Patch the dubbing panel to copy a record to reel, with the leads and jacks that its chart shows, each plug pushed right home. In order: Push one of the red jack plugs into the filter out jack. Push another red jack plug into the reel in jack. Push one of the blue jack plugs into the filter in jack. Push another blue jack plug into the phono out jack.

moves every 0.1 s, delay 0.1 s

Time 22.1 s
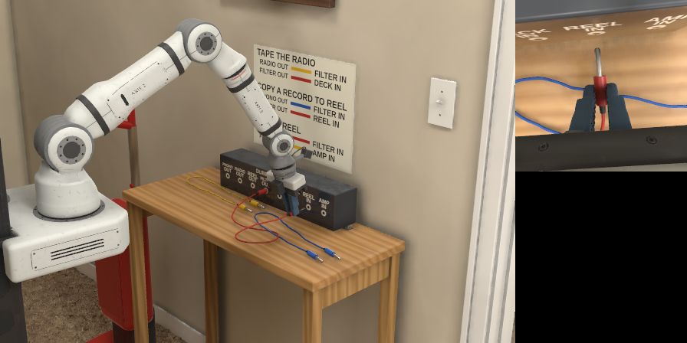C519 R528705755519597517567500426012e466576715

hold
R500499500
hold
R502499501
R504498502
R505498503
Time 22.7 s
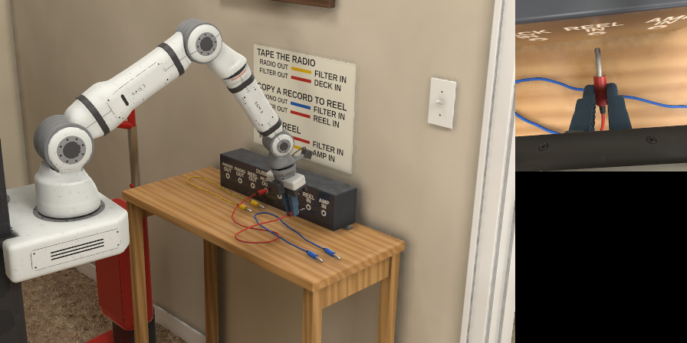C519 R528705756519597517567500426012e466577715

R504499503
R503500504
R504500504501500499500
R504500503
R504499503
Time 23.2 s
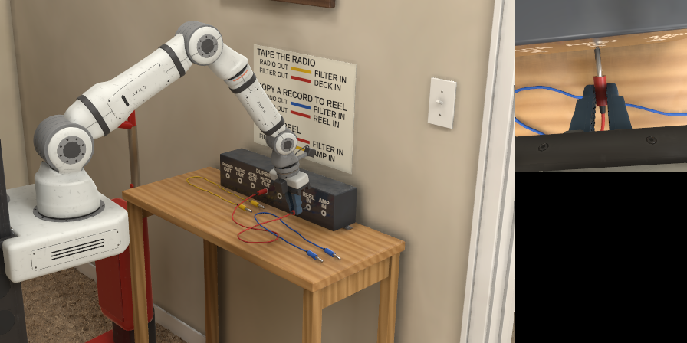C519 R530704758520596518567500426012e467578715

R503499503
R504499504
R504500504
R504500504
R504500504
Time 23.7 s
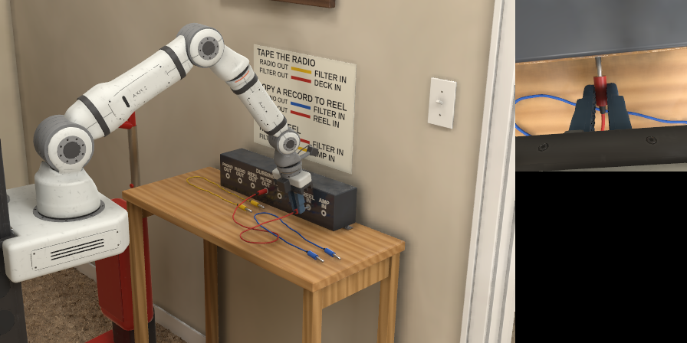C519 R532704759520596518567500426012e468579716

R505500505
R506500505
R505500504
R506500505
R507500506
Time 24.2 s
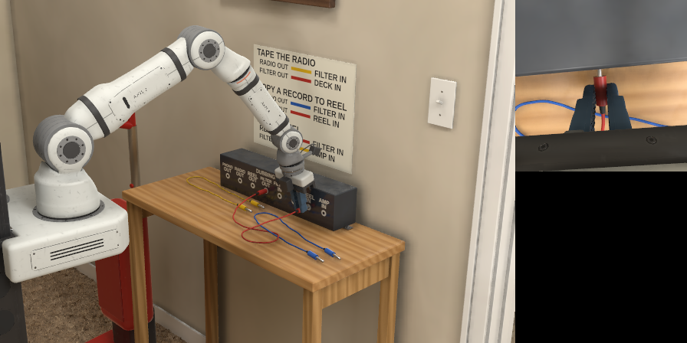C519 R534704761519597518567500426012e468581717

R508500507
R509500508
R507500507
R508500507
R508500507
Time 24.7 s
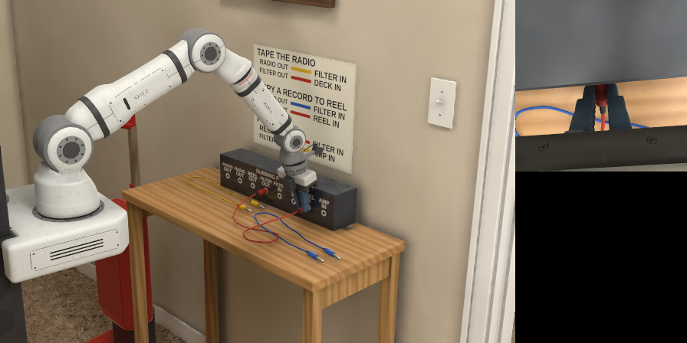C519 R536704763519597517567500426012e469583718

R508500507
R509500508
hold
R508500507
R506500506
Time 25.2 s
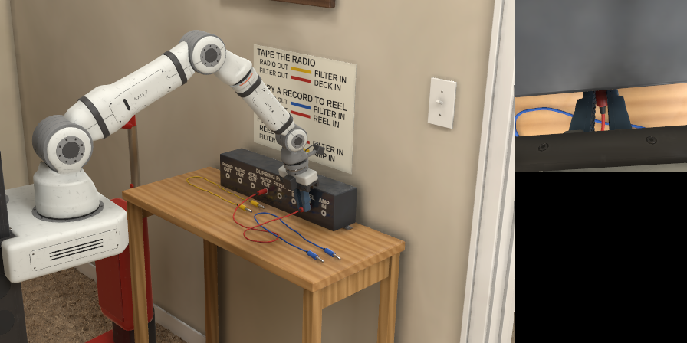C519 R536704763518597516567500426012e469584718

R504500504
R503500502
R502500501
hold
hold
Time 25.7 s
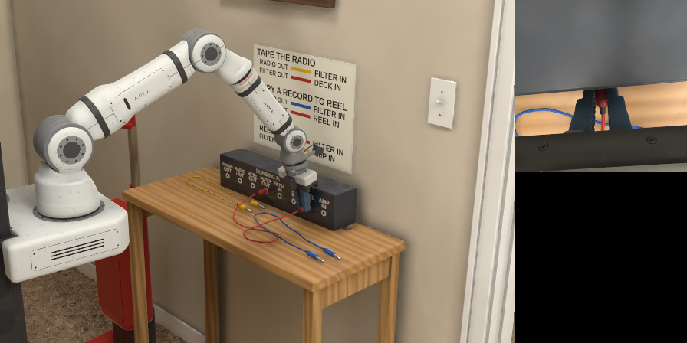C519 R536704763519597518567500426012e469583718

R500500500500500500500
hold
hold
hold
R500500500500500500520
hold
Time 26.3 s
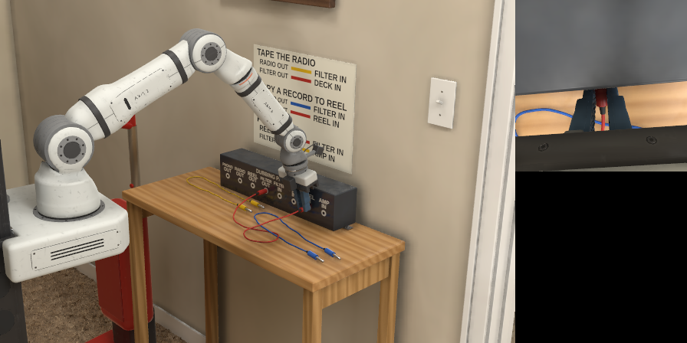C519 R536704763519597518567500426017e469583718

hold
hold
hold
hold
R500498500
R500494500
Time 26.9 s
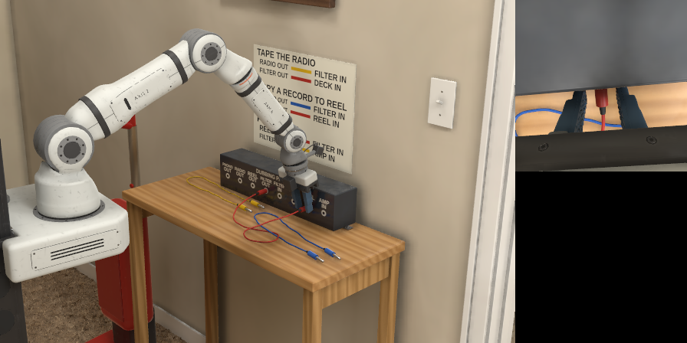C519 R536704763519597518567500426032e469583717

R498486498
R496476494500502500500
R496471489500505500500
R499477485500511500500
R503488483500515500500
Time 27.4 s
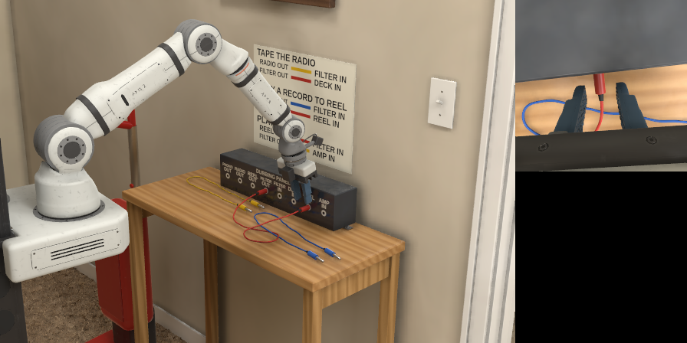C519 R535694759520596517563500423032e465574714

R505496482499518501500
R506498482499519501500
R506500481500519501500
R506500481500520501500
R506500481499520501500
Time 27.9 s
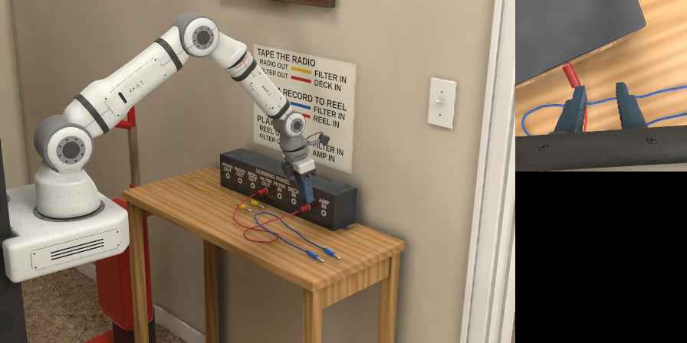C519 R538692750523597509534501406032e465572711

R505500482499519501500
R505500481500519501500
R506500481500520501500
R506500481500520501500
R505500482500519501500
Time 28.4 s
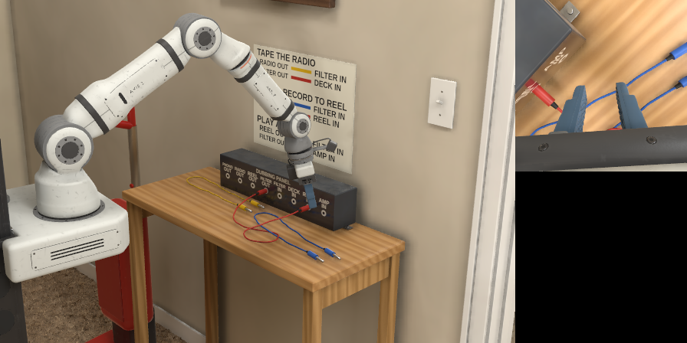C519 R541692739523597499493500400032e467572708

R505500481500519501500
R506500481500519501500
R505500481500519501500
R505499482500519501500
R505499482500519501500
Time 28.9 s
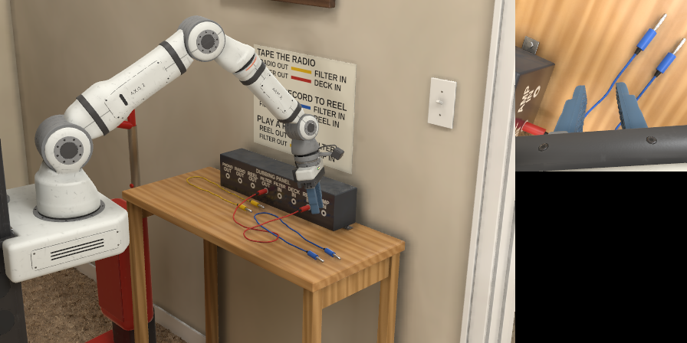C519 R543693730519598492462500407032e470574705

R505501482500519501500
R505505482501520501500
R505507481501520501500
R505510481501519501500
R504512483500518501500
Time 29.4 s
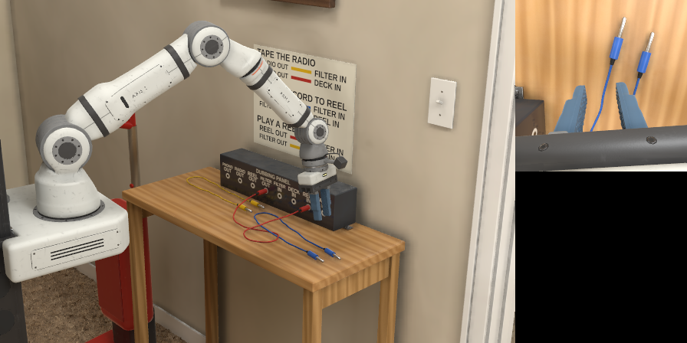C519 R547695719513598487429500430032e474577701

R504512484500518500500
R504510486500515500500
R502506491501509500500
R501503495501505500500
R500501498500502500500
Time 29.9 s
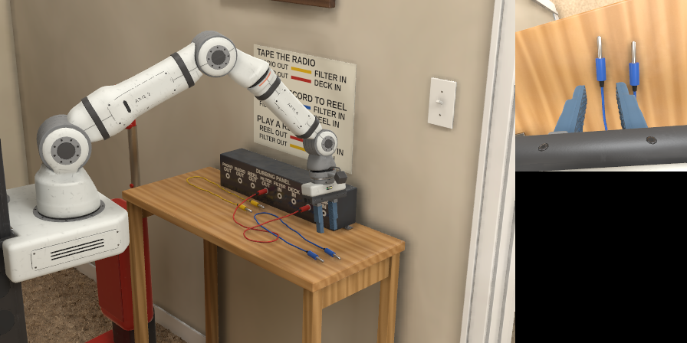C519 R548700713509599486415500447032e477581699

R500500500
hold
hold
R500502500
R501506499
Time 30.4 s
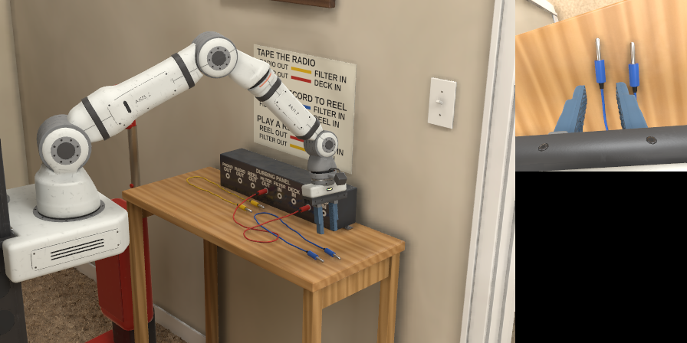C519 R548700713509599485415500448032e477582699

R502515497
R502523496
R502527496
R503525497
R502518497
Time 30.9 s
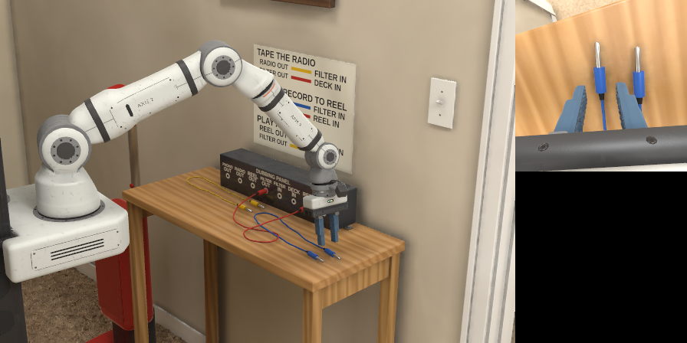C519 R549710711509599485415500448032e481590699

R500510498
R500503499
hold
hold
R500500500500500500468
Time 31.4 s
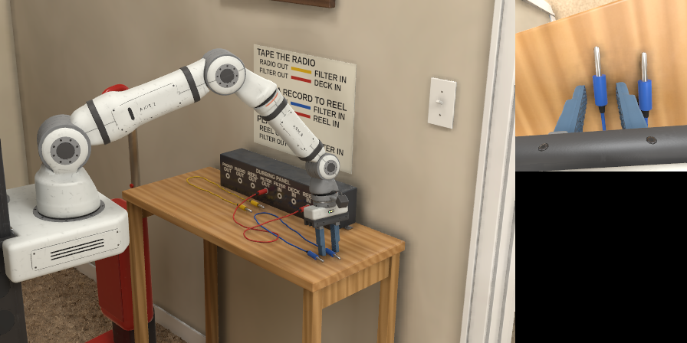C519 R550714710509599485415500448032e482592699

hold
hold
hold
hold
hold
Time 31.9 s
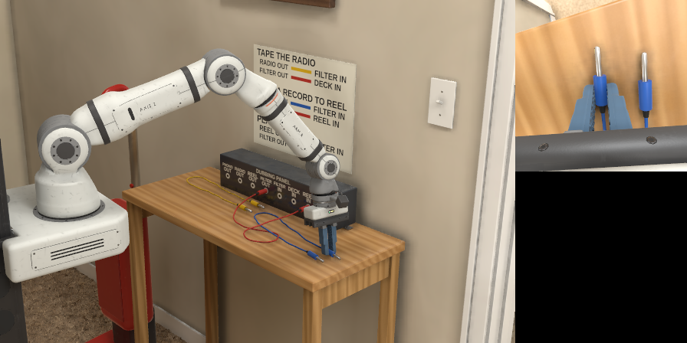C519 R550714711509599485415500448013e482592699

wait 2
R500497500
R500493500
R499485502500499500500
R497477505500496500500
R493471513500491500500
R490469520500486500500
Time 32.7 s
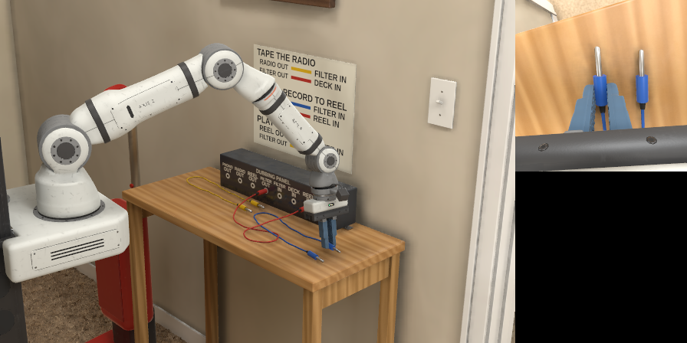C519 R548705713510599486418500442013e478585699

R488469526500483500500
R488470528500481500500
R488475529500480501500
R488482529500481501500
R488490529500481500500
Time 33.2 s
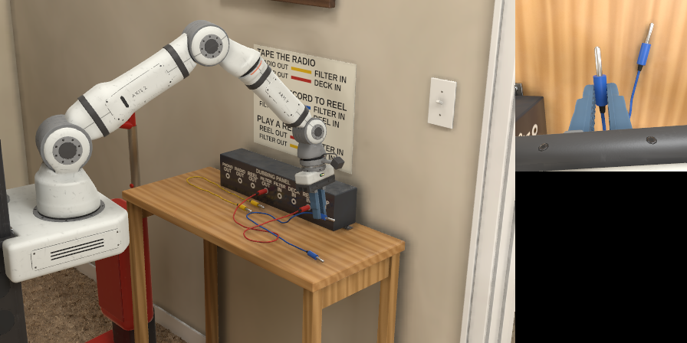C519 R543692726514599490440500420013e470573705

R488495529500481500500
R488499529500481500500
R488500529500480500500
R487500529501480500500
R486499528501481500500
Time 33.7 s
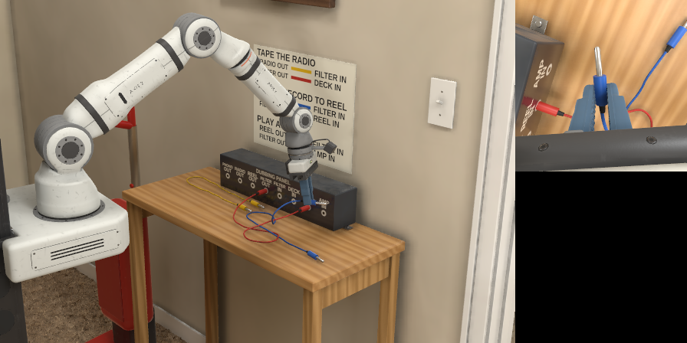C519 R536690742517598495473500404013e465572711

R483500526500481500500
R481500524500481500500
R481499523500481500500
R480499522500481500500
R480500522500481501500
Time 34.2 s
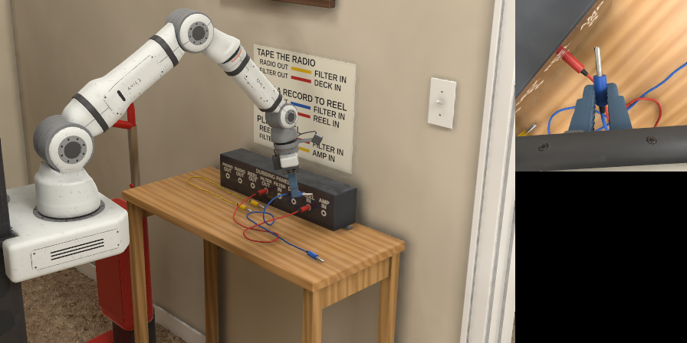C519 R527690756518598501508500400013e460569717

R480500523500480501500
R480502522501480500500
R479505522501481500500
R479510522500481500500
R480516523500481500500
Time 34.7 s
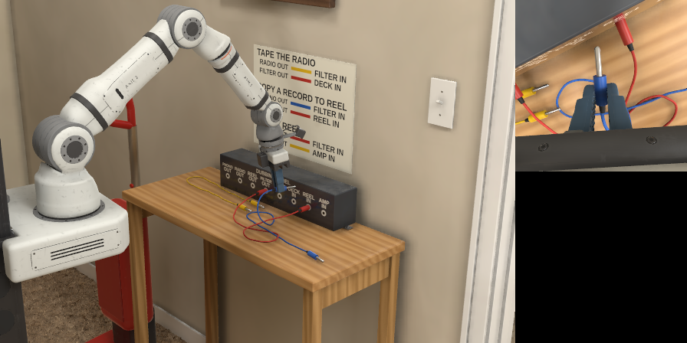C519 R516692768516598508543500410013e455569722

R481520521500482500500
R483521518500484500500
R488520513500489500500
R493519507501494500500
R498513502
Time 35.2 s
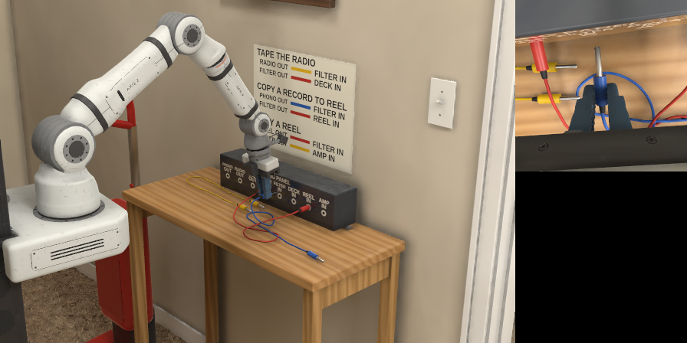C519 R507702777513598511566500425013e455576729

R499507500
R500502500500500500500
R500500500
hold
hold
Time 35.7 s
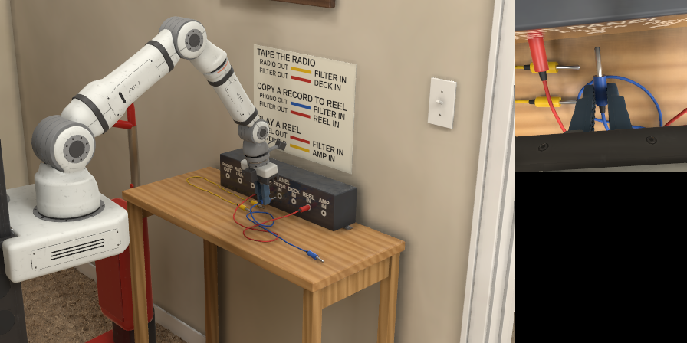C519 R507705777513598512567500426013e456577729

hold
R502499502
R505499504
R506500505
R505500504
R505500505
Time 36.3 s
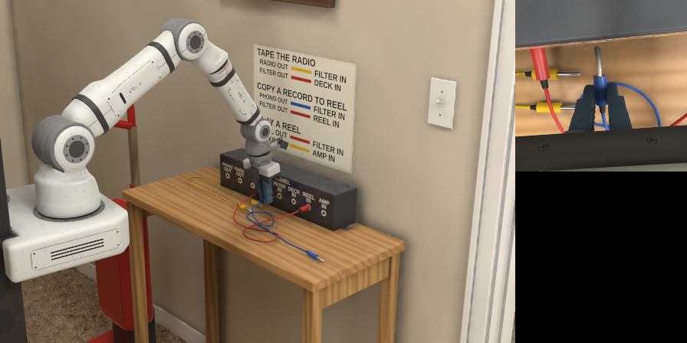C519 R509705779513598512567500426013e457578730

R506499505
R507500506
R508501508
R508500507
R510500509501500499500
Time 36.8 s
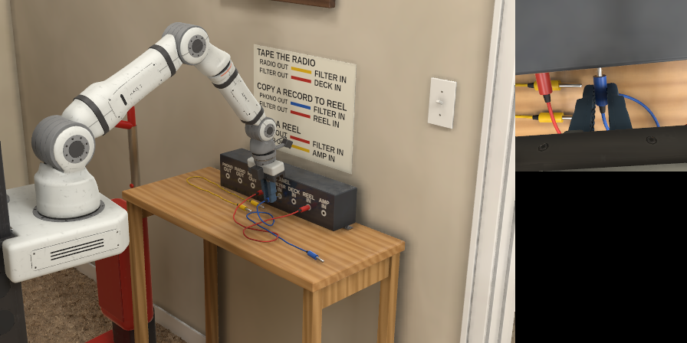C519 R513705782512599512567500426013e458582731

R510500509
R512500511
R513500513
R513500512
R510500510
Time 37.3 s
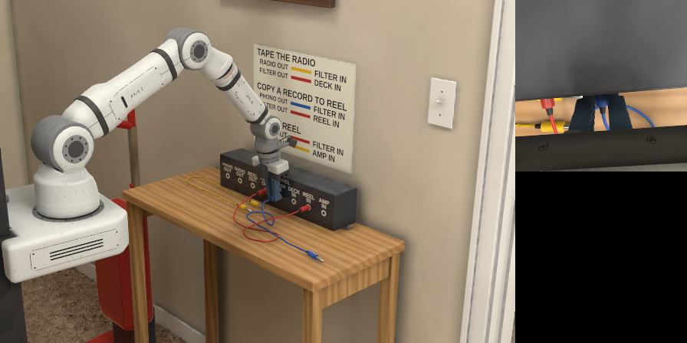C519 R515705785511599511567500426013e459585732

R507500507
R504500504
R501500502
R500500501
hold
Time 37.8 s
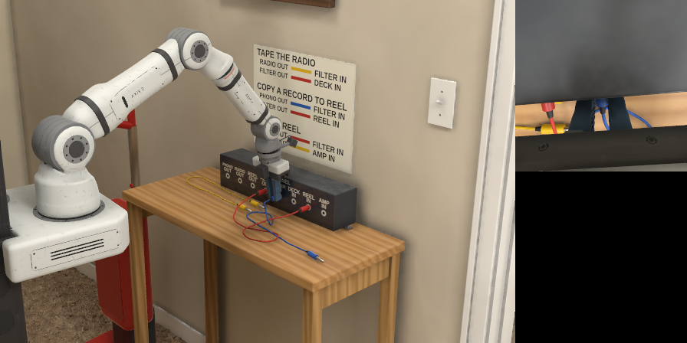C519 R515705785512599512567500426013e459584732

hold
hold
hold
hold
hold
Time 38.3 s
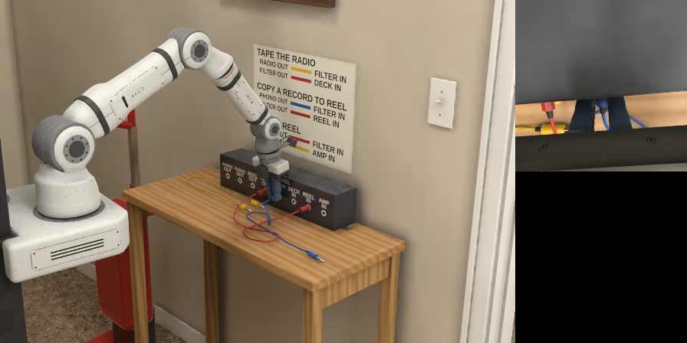C519 R515705785513599512567500426013e459584732

hold
hold
R500499501501500499520
hold
hold
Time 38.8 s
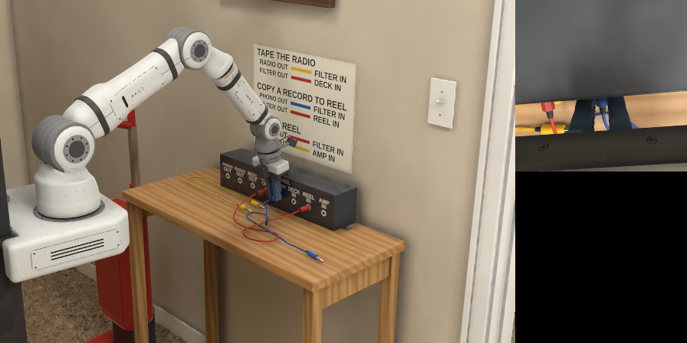C519 R515705785513598512567500426015e459584732

hold
hold
hold
R500499499
R500495499
R499489498
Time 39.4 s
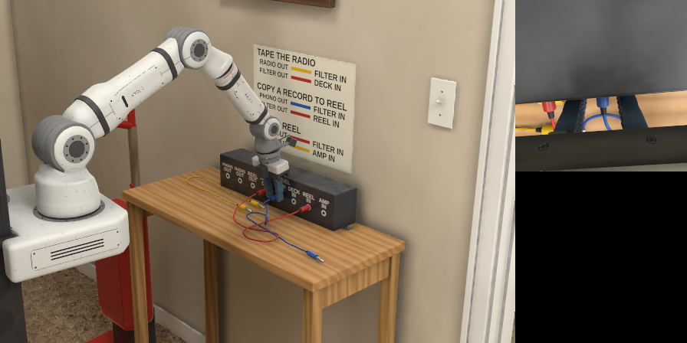C519 R515705785513598513567500426033e458583731

R497478495500501500500
R498471491500504500500
R501475484500510499500
R505485477500514499500
R507494474501517499500
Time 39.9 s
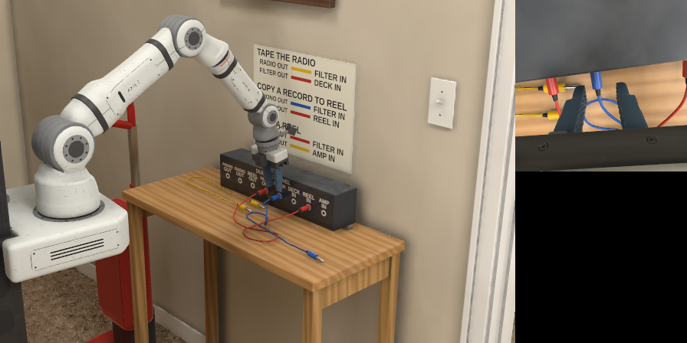C519 R515694779516598511560500420033e456573726

R508498473501519499500
R509500472501519498500
R509499472500519498500
R509499472500519498500
R509500472500519498500
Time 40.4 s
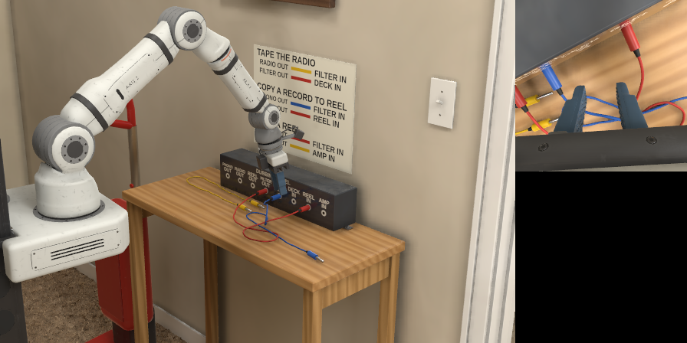C519 R520693765521597506529500404033e457569720

R509500472500519498500
R509500472500519498500
R508499472500519498500
R508499472500519499500
R508500472500519498500
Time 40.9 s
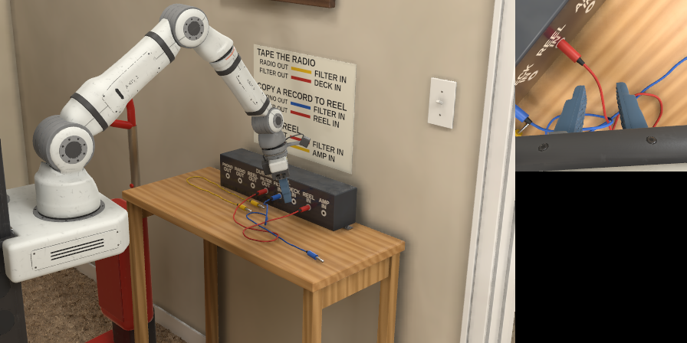C519 R525693749526597498493500400033e459567715

R508500472499519498500
R508500471499519498500
R508499471499519498500
R508500471499519498500
R508501472499519499500
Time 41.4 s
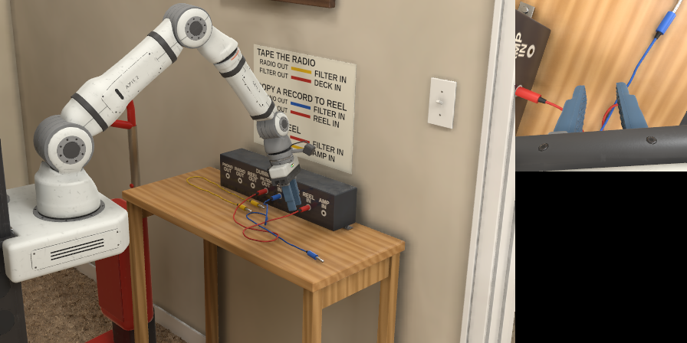C519 R529693734527596488459500409033e462567710

R508504472499520499500
R508507472499519498500
R507510471498519498500
R507511472498519499500
R507511473499518499500
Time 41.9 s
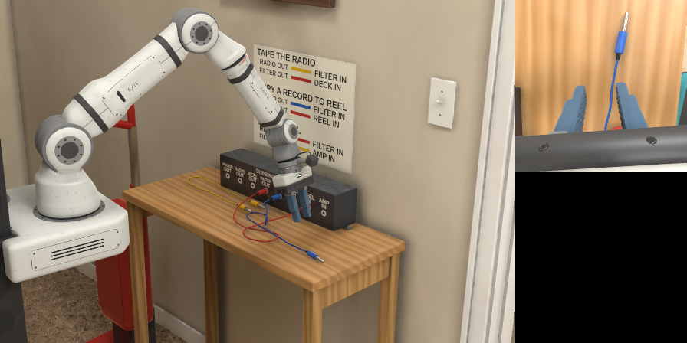C519 R534697717522595476427500432033e467571706

R506510477499515499500
R503507484499510499500
R501504492499505499500
hold
R500500499500501500500
